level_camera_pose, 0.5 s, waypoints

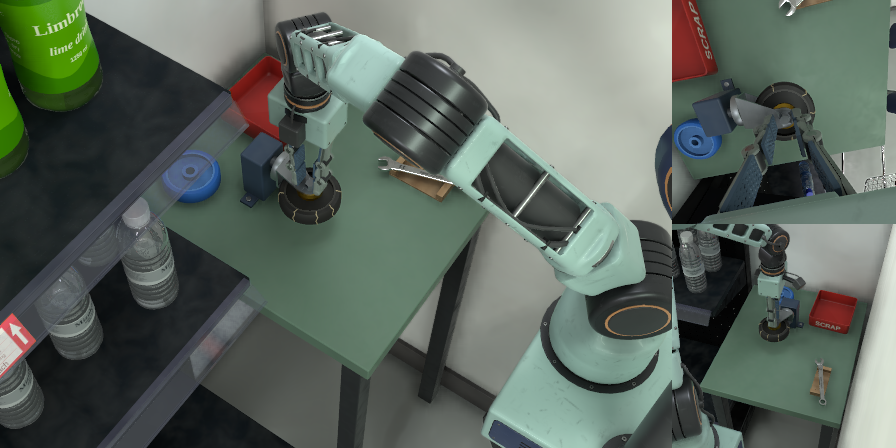R -16 1160 877, 1 100 0, 85 -1 -52, 25. Camera 1287, 2 83 56, 100 -2 0
R496790469501600500585499448025

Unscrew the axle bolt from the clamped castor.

R496791469501600500517500401025
